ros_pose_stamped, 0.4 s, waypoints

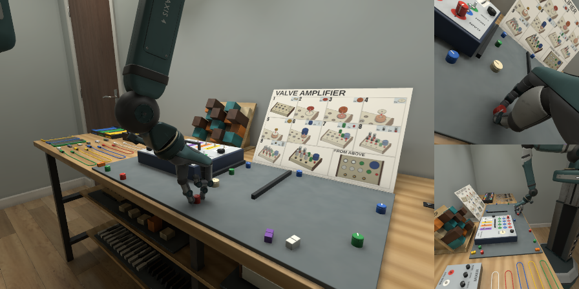R 359 -242 27, 3 -3 -100, 75 -66 4, 4, tips 15 33 125, 15 61 126, 6 44 69. Base. Camera -104 -406 266, 94 23 -23, 24 -97 -1
pose: {position: {x: 0.3595, y: -0.2417, z: 0.0271}, orientation: {x: 0.910, y: 0.414, z: 0.008, w: 0.018}}
gripper: {position: 0.0041}
thumb: {thumb_x: 0.0152, thumb_y: 0.0335, thumb_z: 0.1250}
index: {index_x: 0.0153, index_y: 0.0610, index_z: 0.1261}
middle: {middle_x: 0.0059, middle_y: 0.0441, middle_z: 0.0686}
base: {forward: 0.0000, left: 0.0000, turn_left: 0.000}

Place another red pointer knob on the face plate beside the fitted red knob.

pose: {position: {x: 0.3595, y: -0.2417, z: 0.0312}, orientation: {x: 0.910, y: 0.415, z: 0.008, w: 0.018}}
gripper: {position: 0.0000}
thumb: {thumb_x: 0.0154, thumb_y: 0.0398, thumb_z: 0.1236}
index: {index_x: 0.0160, index_y: 0.0546, index_z: 0.1246}
middle: {middle_x: 0.0059, middle_y: 0.0441, middle_z: 0.0669}
